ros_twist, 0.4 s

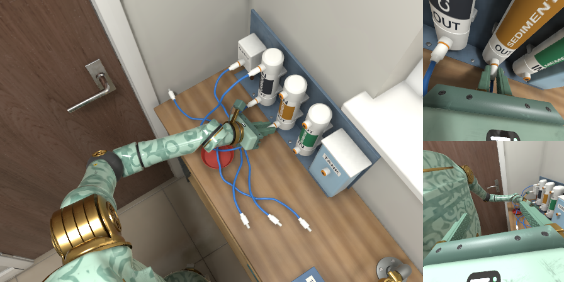R 310 -88 366, -21 98 -7, 98 21 3, 110. L 557 407 57, 86 -5 -51, 10 -96 27, 14. Base. Camera 248 21 1103, 12 37 -92, 90 -43 -6

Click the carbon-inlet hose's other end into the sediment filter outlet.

right_twist: {linear: {x: 0.000, y: 0.000, z: 0.000}, angular: {x: 0.00, y: 0.00, z: 0.00}}
right_gripper: {position: 0.110}
left_twist: {linear: {x: 0.000, y: 0.000, z: 0.000}, angular: {x: 0.00, y: 0.00, z: 0.00}}
left_gripper: {position: 0.054}
cmd_vel: {linear: {x: 0.000, y: 0.000}, angular: {z: 0.000}}
